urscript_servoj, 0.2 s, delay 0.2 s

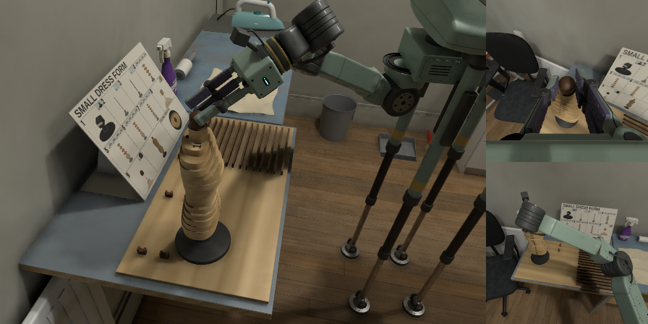R joints -15 113 -65 68 -127 91 54, 746 501 390, 77 33 -55, 39 -92 -1, 29. Torso joints 601. Base. Camera 643 1059 756, 3 -76 -65, -100 -8 4
servoj([-0.2572, 1.9716, -1.1345, 1.1833, -2.2099, 1.5844, 0.9373])
rq_move(194)
set_torso([0.601])
set_base([0.000, 0.000, 0.0000])

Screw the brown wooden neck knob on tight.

servoj([-0.6413, 2.0506, -1.3935, 0.6785, -2.3965, 1.7763, 1.1333])
rq_move(200)
set_base([0.000, 0.000, -0.0002])
